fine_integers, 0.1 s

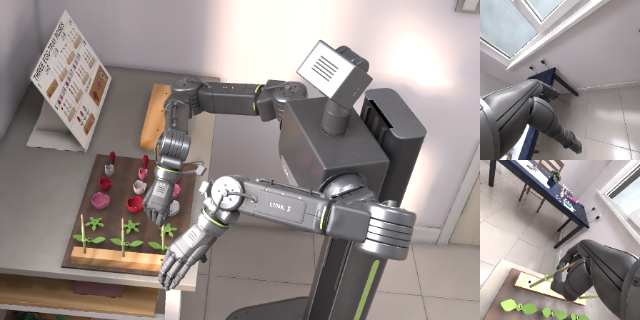R 459 -31 168, 0 0 -100, 58 81 0, 0, tips 15 30 90, 16 45 92, 5 37 55, -8 33 50, -18 33 45. L 484 274 353, 0 0 -100, -94 -34 0, 81, tips 13 10 103, 18 -89 104, 3 -90 105, -11 -90 102, -24 -88 86. Base. Camera 726 1116 1402, -28 -71 -65, -95 29 10
45940,-3128,16828,-9572,-29916,-69,0,1498,3009,8991,1608,4516,9179,537,3675,5526,-802,3344,4992,-1768,3288,4512,48378,27367,35255,25675,-18063,-19,8060,1266,1037,10329,1772,-8905,10425,332,-8954,10525,-1054,-9011,10210,-2367,-8788,8574,0,0,0

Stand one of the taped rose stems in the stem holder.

45360,-9185,18377,-12146,-29069,-79,49,1519,3343,8844,1628,4186,8993,535,3722,5444,-810,3400,4920,-1764,3383,4473,48369,27371,35238,25681,-18066,-30,8060,1264,1036,10330,1773,-8905,10425,332,-8954,10525,-1055,-9011,10210,-2367,-8788,8574,-1,-8,1
